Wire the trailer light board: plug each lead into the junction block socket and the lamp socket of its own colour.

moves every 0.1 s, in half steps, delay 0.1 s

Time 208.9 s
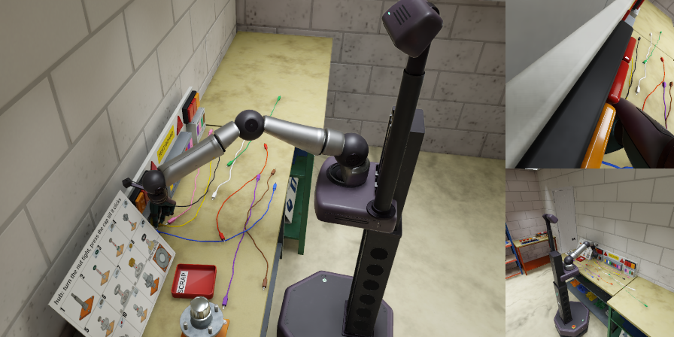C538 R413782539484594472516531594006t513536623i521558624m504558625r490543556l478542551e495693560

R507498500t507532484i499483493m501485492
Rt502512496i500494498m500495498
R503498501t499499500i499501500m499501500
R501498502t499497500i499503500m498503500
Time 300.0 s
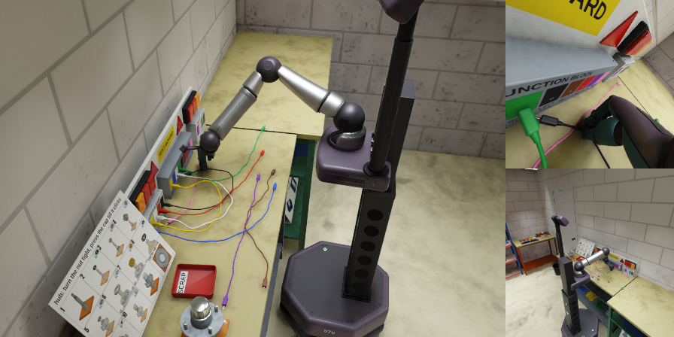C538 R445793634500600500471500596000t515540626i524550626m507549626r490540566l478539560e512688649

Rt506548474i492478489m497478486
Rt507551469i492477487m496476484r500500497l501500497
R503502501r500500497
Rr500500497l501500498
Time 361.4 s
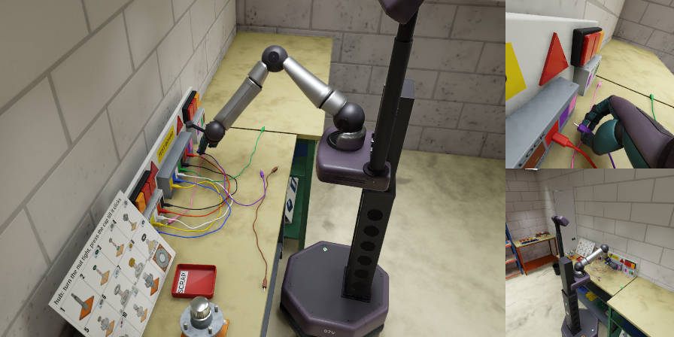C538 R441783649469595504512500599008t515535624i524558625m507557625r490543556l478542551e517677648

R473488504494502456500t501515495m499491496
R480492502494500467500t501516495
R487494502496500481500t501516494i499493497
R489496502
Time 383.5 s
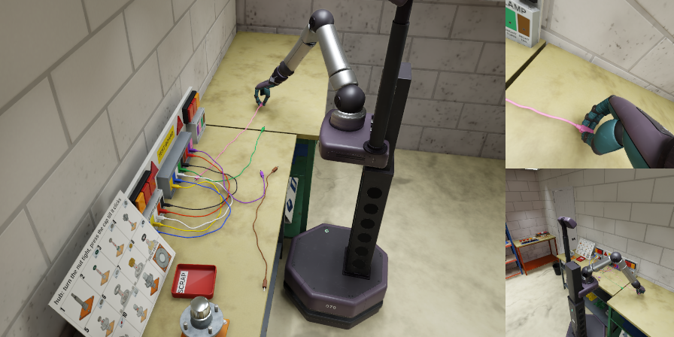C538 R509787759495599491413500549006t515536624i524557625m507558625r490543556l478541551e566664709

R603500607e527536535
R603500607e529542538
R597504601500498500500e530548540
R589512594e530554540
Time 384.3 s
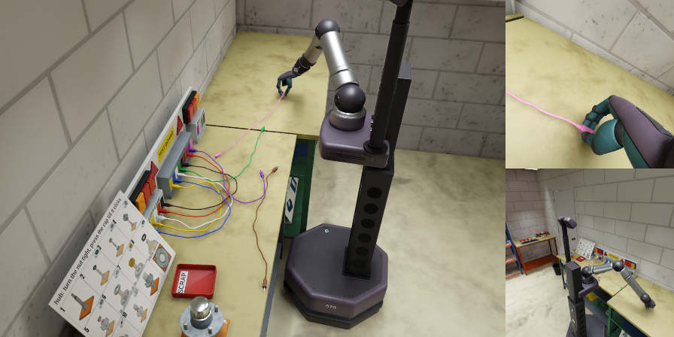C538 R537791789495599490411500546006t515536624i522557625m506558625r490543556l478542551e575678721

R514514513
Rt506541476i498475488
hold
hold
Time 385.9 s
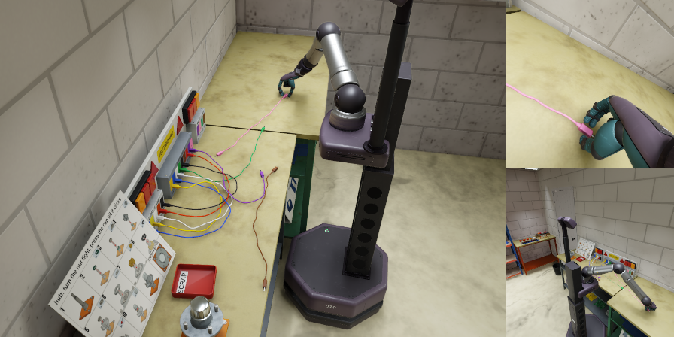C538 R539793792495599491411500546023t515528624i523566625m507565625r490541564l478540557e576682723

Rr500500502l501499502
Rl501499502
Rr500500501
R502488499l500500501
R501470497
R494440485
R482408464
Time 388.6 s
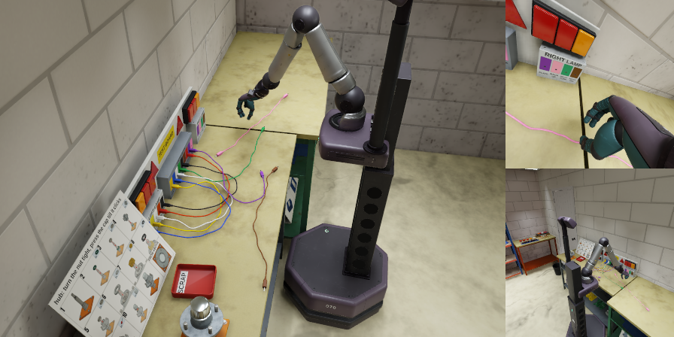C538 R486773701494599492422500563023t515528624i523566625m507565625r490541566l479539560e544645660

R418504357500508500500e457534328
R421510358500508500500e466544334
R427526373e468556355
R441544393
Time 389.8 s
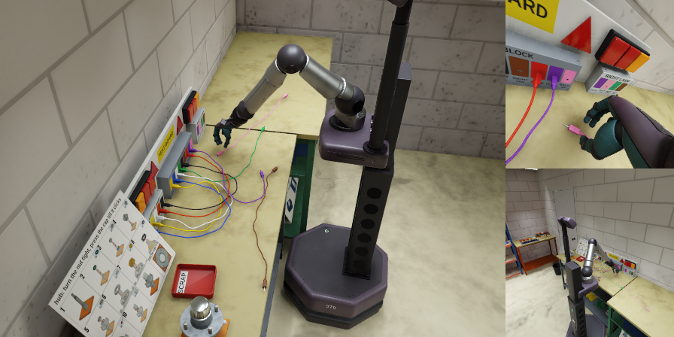C538 R463783662493599492427500568023t515528624i523566625m507565625r490541566l479539560e530661616

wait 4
R502498503
R502498506
hold
hold
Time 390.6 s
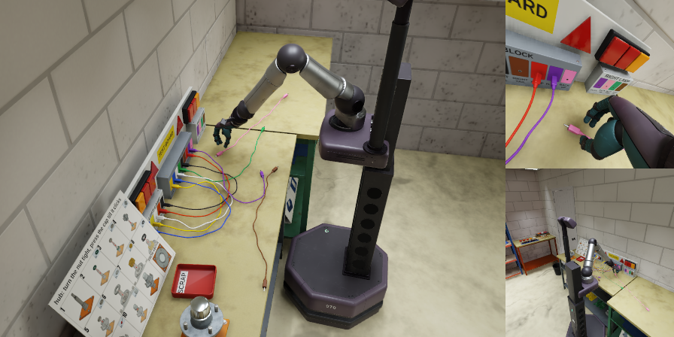C538 R463783662493599492427500568023t515528624i523566625m507565625r490541566l479539560e530661616

hold
R500506500500498500500
R496516498500496500500
R489530495500492500500e478532489
R485540493500490500500e471544483
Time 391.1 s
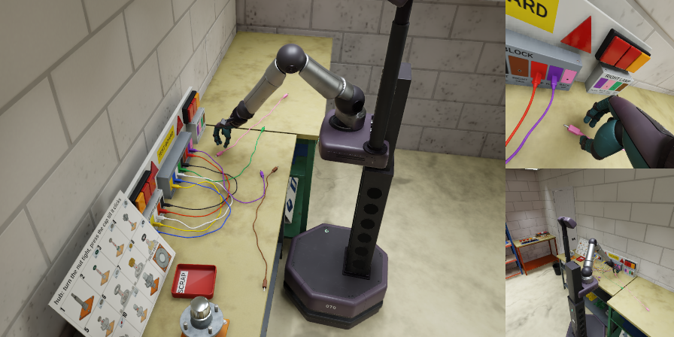C538 R463783662493599492426500568023t515528624i523566625m507565625r490541566l479539560e529662616

R487544495e471550476
R491540497e476548475
R497532499500498500500e483540475
R500520500
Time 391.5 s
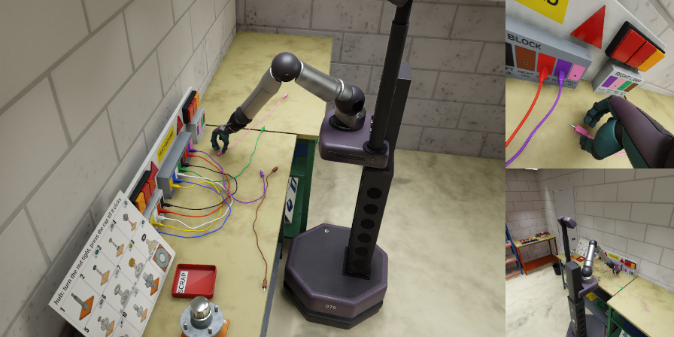C538 R460790661494599492423500564023t515528624i523566625m507565625r490541566l479539560e525669613

R501512502
R501506502t500505500i500495500m500495500
R501504502t500509500i500491500
R503502501t500503500i500496500m500495500
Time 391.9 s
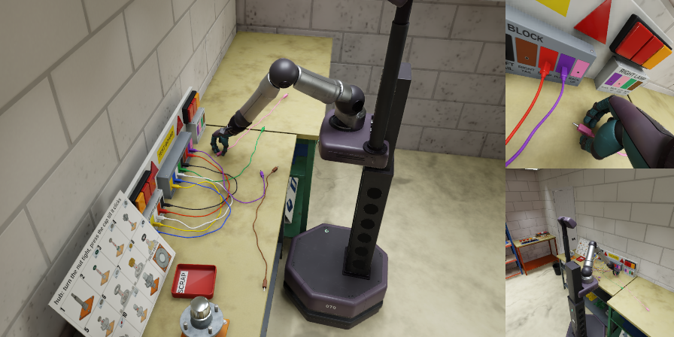C538 R460793661494600492423500564020t515529624i523564625m507564625r490541566l479539560e524672611

Rt500503500i500496500m500495500
Rt501506498i499497499m499497499
Rt503524491i498488496m499490495r500500498l500501498
Rt505537481i497482492m499484491r500500497l501500497
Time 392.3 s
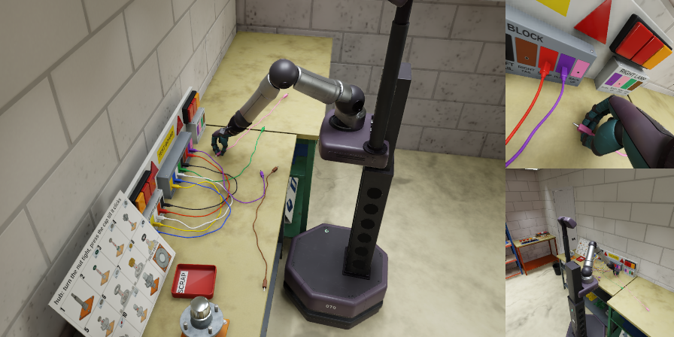C538 R460793661494600492423500564010t515534624i523559625m506559625r490541566l479539560e524673610

Ri497481491m499484491l501501497
Rt504534482m498483491r500500497l501501497
Rt504532484i496482492m498484492r500500497
Rt504530486i496484494m499485493r500500497l500500498
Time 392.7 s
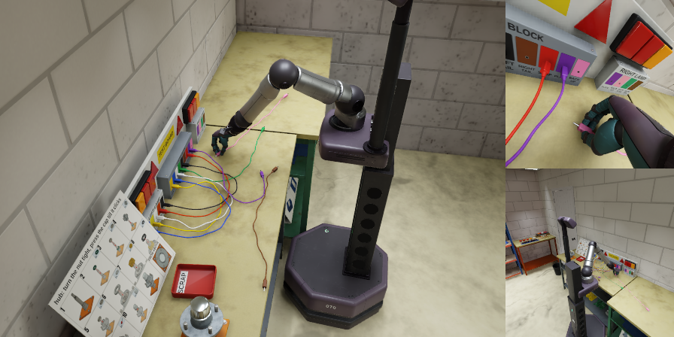C538 R460794661494600492423500564006t515537623i525558625m506558624r490541562l479540556e523673610

Rt503527488i497485494m499487494r500500497l500500498
Rt503525489i497486494m498488494l500500498
Rt502522491i497487495m500489495r500501497l500501498
Rt502521492i497489496m500490496l500501498
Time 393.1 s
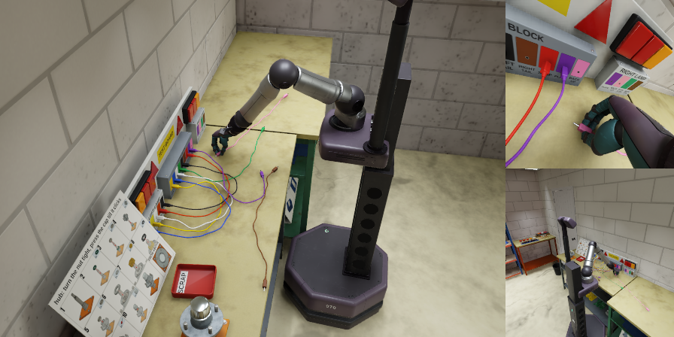C538 R460793661494600492423500564007t515536623i524558625m506558624r490541558l479540553e523673610

Rt502520492
Rm499491496r499501499l500501499
Rt502519493
Rr499501499
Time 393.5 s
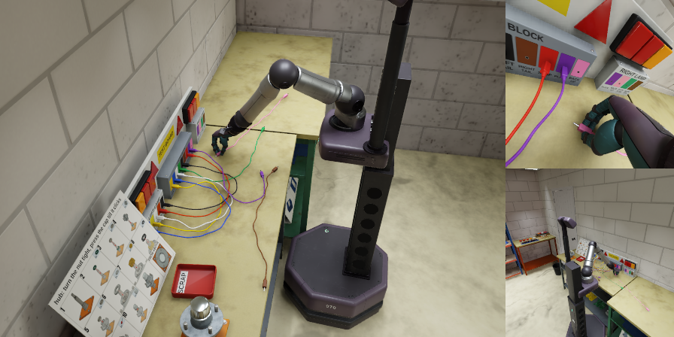C538 R460793661494600492423500564007t515536624i523558625m507558625r490542557l478541551e524673610

R504494502498502501500t502520492r500501499
R506480501498506501500
R507462500495520506500
R505446497491540511500t502522491m499490495
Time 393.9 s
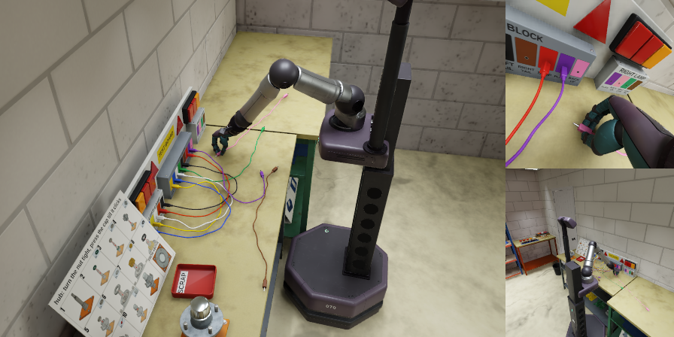C538 R460792661493599492424500565007t515536624i523558625m507558625r490543556l478542551e525670611

R497442492489560515500
R486446487487572516500e531464496
R475452481488578521500e521472502
R465460478489578522500e510482510
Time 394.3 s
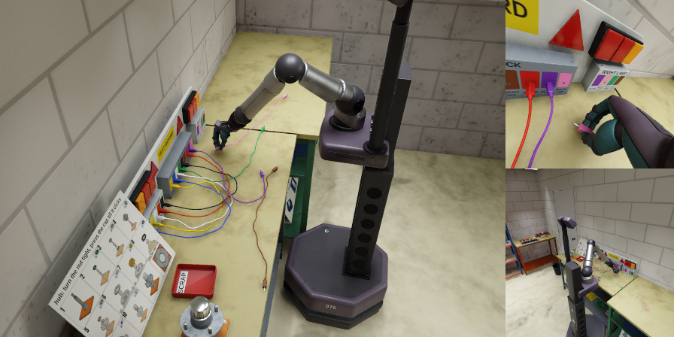C538 R459784659482598489449500586007t515536624i523558625m507558625r490543556l478542551e530665609

R459468480493578525500e495498511
R457484483495578525500e480518509
R456502489499574523500e466534511
R458518495499566520500e456550511
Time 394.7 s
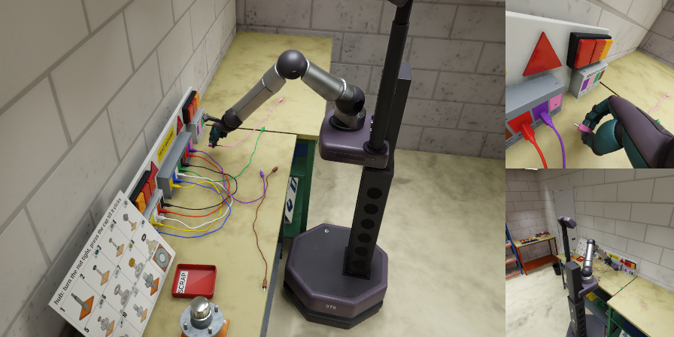C538 R453779656468595495485500599007t515536624i523558625m507558625r490543556l478542551e530664610

R463524499500550514500e457550515
R471524503500530510500e465540517
R481516504501514504500e475526517
R491508504
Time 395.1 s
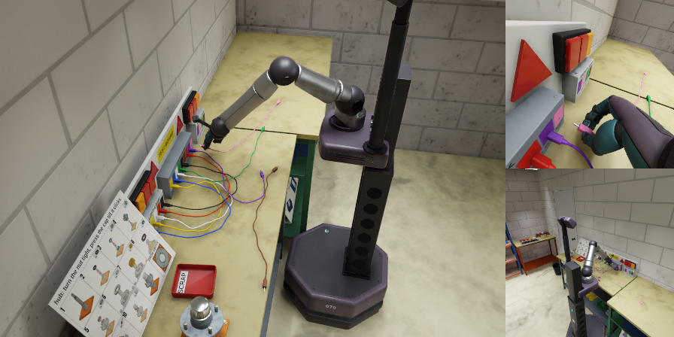C538 R445782656459591507517500599007t515536624i523558625m507558625r490543556l478542551e523671613

R497502502
hold
hold
hold
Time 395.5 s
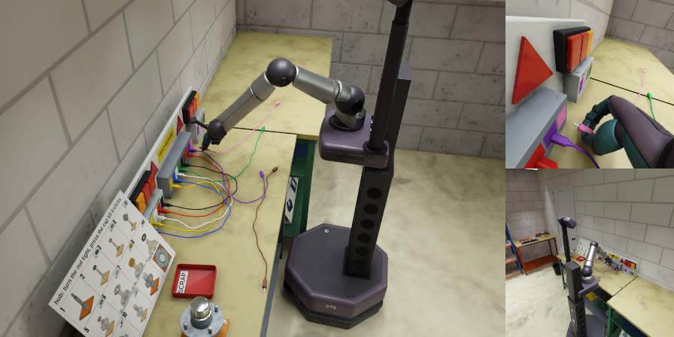C538 R444783656459591508519500598007t515536624i523558625m507558625r490543556l478542551e522673614

R495496503496500488500
R486492505495500475500i498488495
R476488507492500460500e463514587
R471486508490498451500e456528601
R473488507491498455500e459536592
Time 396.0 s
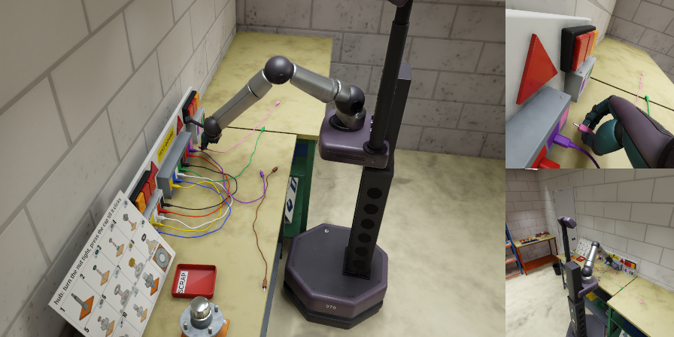C538 R442783657469595506519500598007t515536624i523558625m507558625r490543556l478542551e519673620

R477488506492498467500t503523491e468536566
R485492506e479528536
R491494504497500492500e488518518
R495498503
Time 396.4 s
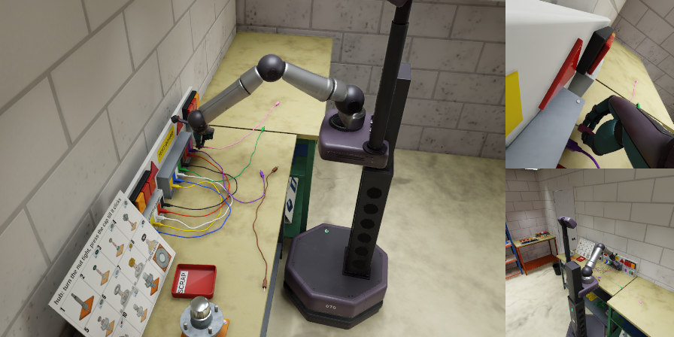C538 R439782657490600502518500598007t515536624i523558625m507558625r490543556l478542551e514678633

R497498502
hold
Rt503522491
R499498503
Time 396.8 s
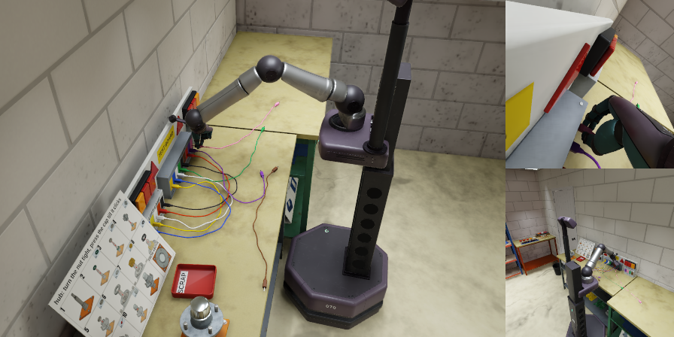C538 R438781657491600501518500598007t515536624i523558625m507558625r490543556l478542551e513680634

R497498502
R495498503
R494500502
hold
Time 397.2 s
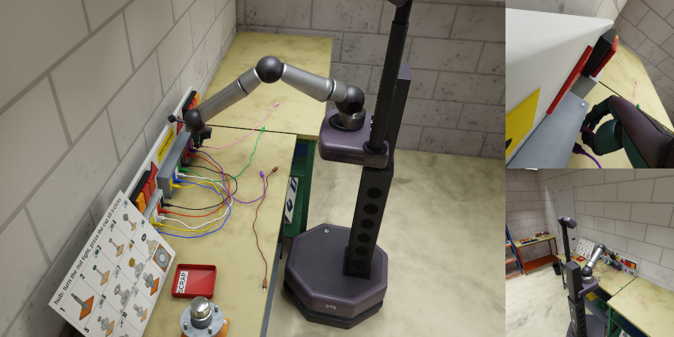C538 R437781658491600501518500598007t515536624i523558625m507558625r490543556l478542551e512680634

hold
R499498503
hold
hold
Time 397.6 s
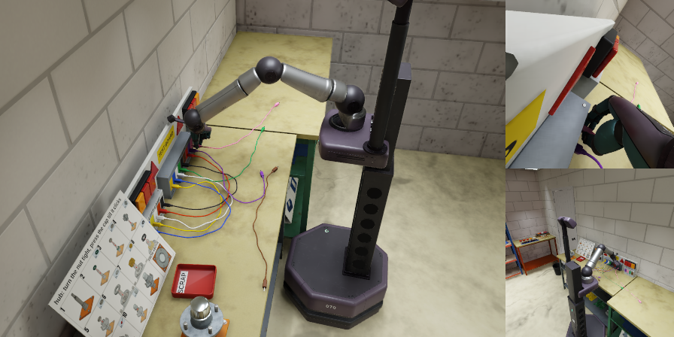C538 R436782658491600501518500598007t514536624i523558625m507558625r490543556l478542551e512681634

R497498502501500504500t505533484i498482492m499484492
R495498503503500508500t507540477i497478489m498481489
R488498504503500508500t507541476i495478489m497479488
R485496503
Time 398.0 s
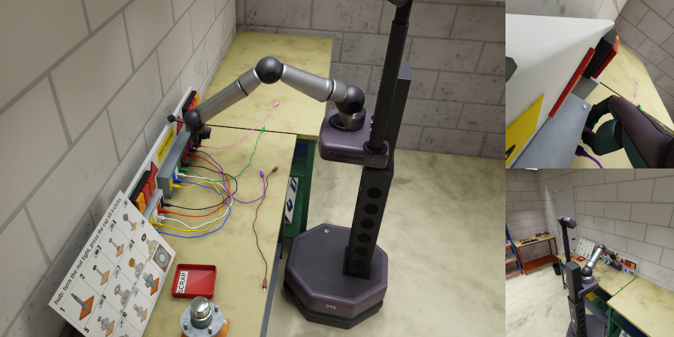C538 R436782658489599502518500598006t514536623i523557625m509558624r490543556l478542551e512681634

R479494505
R476492504
hold
Rt509542475i494479490
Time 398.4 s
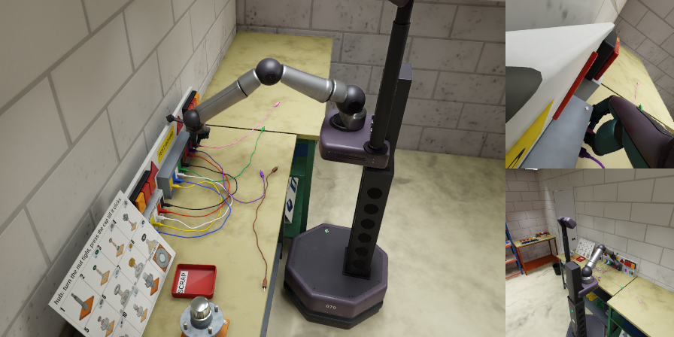C538 R434781658489599503519499598006t511536623i525556625m507558624r490543556l478542551e512682634

R485494503
hold
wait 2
R492496503
R497498502t508533484i497484493m498484492
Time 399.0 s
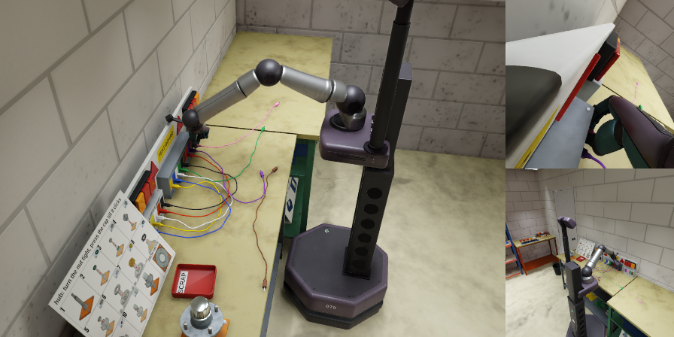C538 R434781658489599503519499598006t510536623i524556625m507558624r490543556l478542551e511683634

R501498502t503512496i499494498m499494498
R503498501t500499500i500501500m500501500
R503500501499498503500t499497500i500503500m500503500
Rt500498500i500504500m500504500
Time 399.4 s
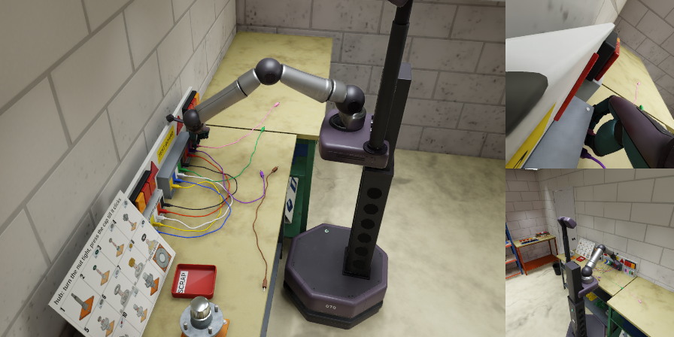C538 R434781658488599503518500598010t510533624i524558625m508559625r490543556l478542551e512682634

R504498502
Rm499500500
R508498502m500499500
R515502497500502500500i500499500
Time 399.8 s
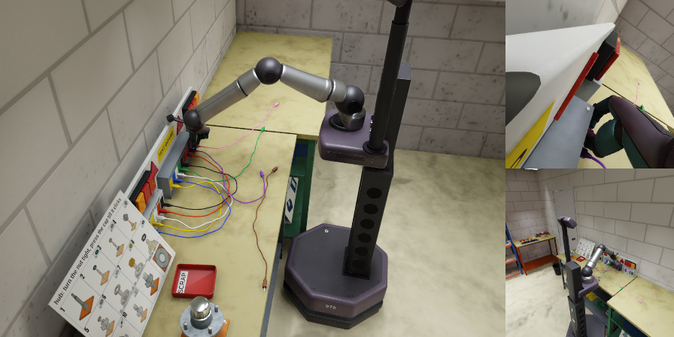C538 R434782658488599502518500598014t510532624i524561625m507561625r490543556l478542551e512681634

R523504494499504503500
R527506493t505504501i499496501m499496501r500497510l501497509
R521504495499504503500
Rt503505500i500494500m499495500r500499508
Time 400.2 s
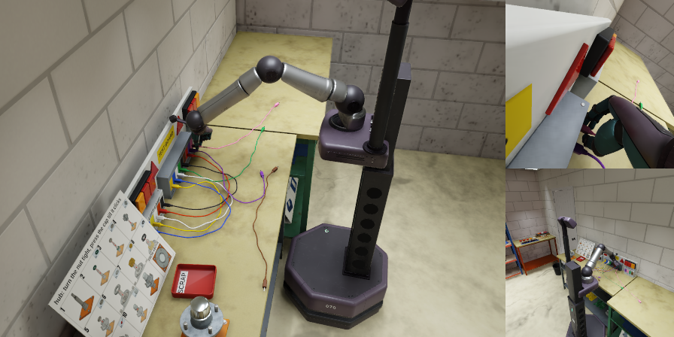C538 R437782658487599503520500598011t513533624i524559626m507559626r490540561l479539556e513680633

R504500499t501500500i500499499m500494500
Rm500494500
R497498499t501519494i497488496m499493496r500500499l500500499
R494496499t504536484i496480492m498486490r500500497l500500497
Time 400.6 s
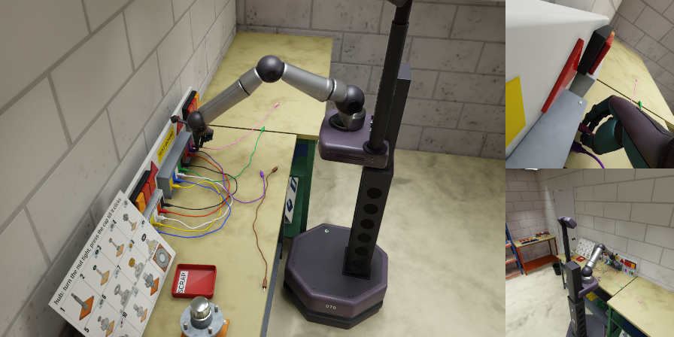C538 R437783657486599503520500598007t515534625i524558626m506554626r490540566l479539560e513679633

R490494500t506546473i494474488m498480486l501500497
R486494500r500500497
R481494501r500500497l501501497
R477494501t507544473i493474487m499479487
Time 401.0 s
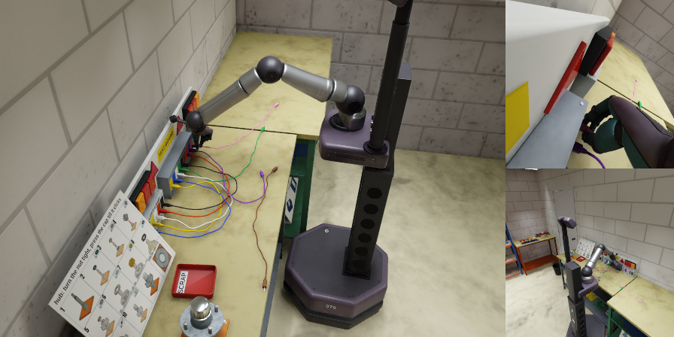C538 R437782657487599503521500598004t514537624i525557626m506555625r490540562l479539556e512681633

R474492501i492473487r500500497l500500498
R471492500t508544473r500501497l500500498
hold
R474492501
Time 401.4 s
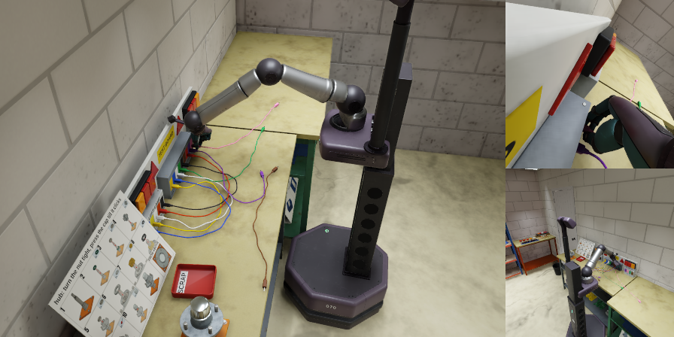C538 R436782657488599503522500598004t512537624i525557626m506555626r490541559l479540553e512683634

Rt510544473i493472486m498477485r500501498l500501498
hold
hold
Rr499501499l500501499
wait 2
R486492500
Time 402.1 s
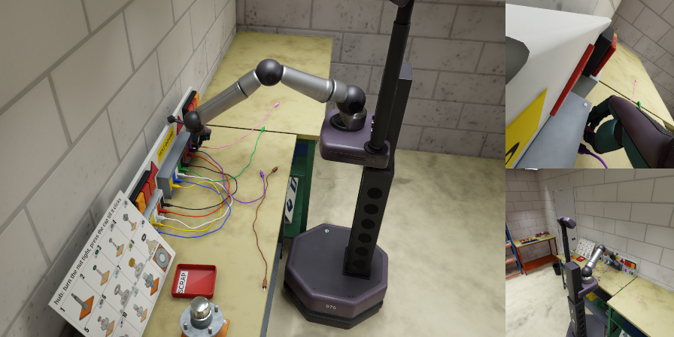C538 R436782657488599503522499598004t511538624i524558627m506555626r490542556l478542551e511683634

R493494500
R500498500e508486490
R507500500t510543475i495474489m499477486r500501500
Rt507533484i496480491m499485490r500500502l500499501
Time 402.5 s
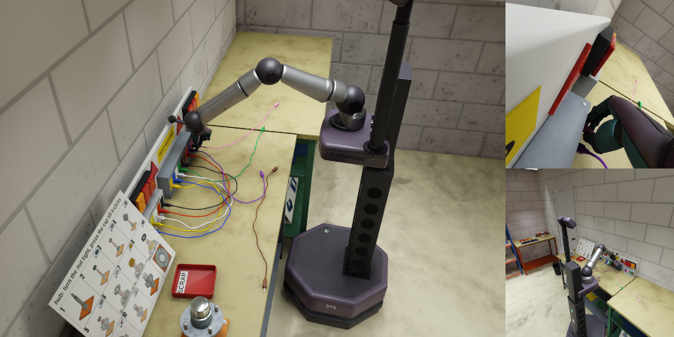C538 R436783657487599503521500598004t512537624i524558627m506555626r490542556l478542551e512682634

R503500501t504510496i499496497m500499497r500498506l501499503
Rt503493500i501509500m500509499l501498507
Rt503490501i502507499m500510500r500499507l500499505
Rt502489501i501506499m500509500
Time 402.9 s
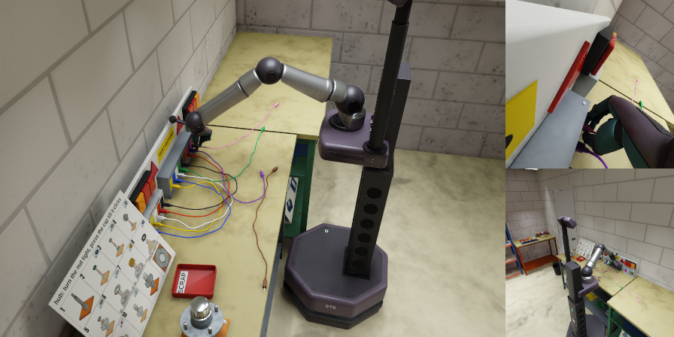C538 R436783657486599503520500598012t514535623i524563626m506561625r490541562l479540556e512681632

R504494502i500501499m500503500r500499503l500500502
R513482501r500500502
R527468503500502500500m500499500r500500501l501500502
R559454518500512500500t500496501
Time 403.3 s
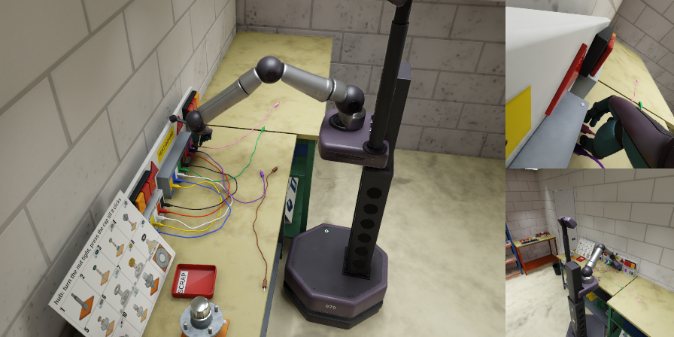C538 R437781657486599503521500598024t515527624i524566625m506566625r490540566l478539559e514678633

R589446538500526500500t500499500
R616456563499552498500t500502500e537434535
R628470579499574498500e526452555
R630486590499588496500e516470579
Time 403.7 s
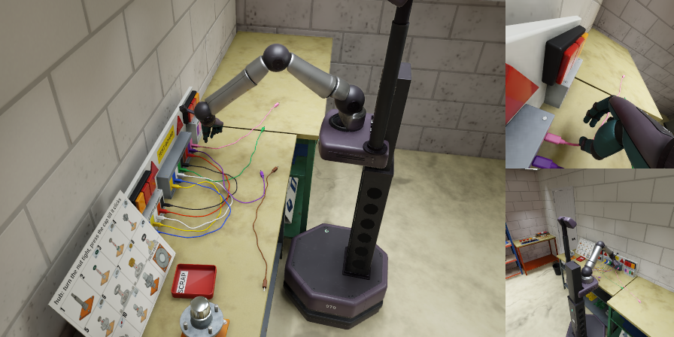C538 R451774663487599505537501593024t515527624i524565625m506566625r490540566l479539559e518669635

R631494594499596496500e514480605
R630498597498598497500e518486624
R631500599499600498500e526490640
R631498599499598498500e538492646
